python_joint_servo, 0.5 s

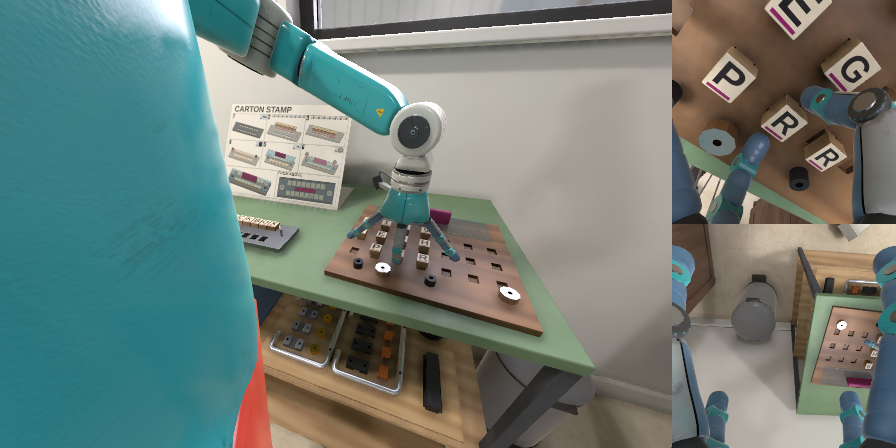R joints 99 38 -52 83 101 -115 -19, 450 -108 410, -1 0 -100, 0 100 0, 126, tips 0 -73 123, 72 0 123, 0 72 123, -72 0 123. L joints 63 69 -85 111 -104 66 97, 397 316 37, 1 0 -100, 79 62 0, 34, tips 0 24 124, 96 0 109, 0 -23 123, -95 0 110. Torso joints 475. Base. Head 60 30. Camera 122 78 293, 43 75 -50, 87 -50 0
right.servo_j([1.721, 0.663, -0.904, 1.455, 1.771, -2.012, -0.330])
right.gripper.move(0.126)
right.move_thumb(0.000, -0.073, 0.123)
right.move_index(0.072, 0.000, 0.123)
right.move_middle(0.000, 0.072, 0.123)
right.move_ring(-0.072, 0.000, 0.123)
left.servo_j([1.101, 1.200, -1.483, 1.946, -1.809, 1.144, 1.691])
left.gripper.move(0.034)
left.move_thumb(0.000, 0.024, 0.124)
left.move_index(0.096, 0.000, 0.109)
left.move_middle(0.000, -0.023, 0.123)
left.move_ring(-0.095, 0.000, 0.110)
torso.move(0.475)
base.move(0.000, 0.000, 0.000)
head.move(1.046, 0.524)

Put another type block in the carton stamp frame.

left.servo_j([1.093, 1.194, -1.486, 1.938, -1.817, 1.137, 1.690])
left.gripper.move(0.023)
left.move_thumb(0.000, 0.017, 0.124)
left.move_index(0.099, 0.000, 0.106)
left.move_middle(0.000, -0.019, 0.124)
left.move_ring(-0.097, 0.000, 0.107)
